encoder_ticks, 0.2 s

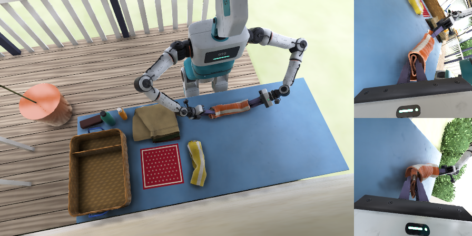R joints 101 53 -142 113 4 24 149, 370 -77 34, 1 85 -53, 4 53 85, 15. L joints 45 72 -72 106 135 -51 150, 374 164 33, -1 -85 -52, -50 -45 74, 15. Torso joints 328. Base. Camera 850 -400 1296, -37 6 -93, 22 98 -3
3200,2650,430,3336,2095,2320,3738,15,2565,2865,1232,3251,3580,1470,3753,15,328,0,0,2048

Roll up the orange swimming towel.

3203,2649,428,3337,2094,2319,3739,29,2566,2865,1232,3251,3578,1470,3754,14,328,0,0,2048
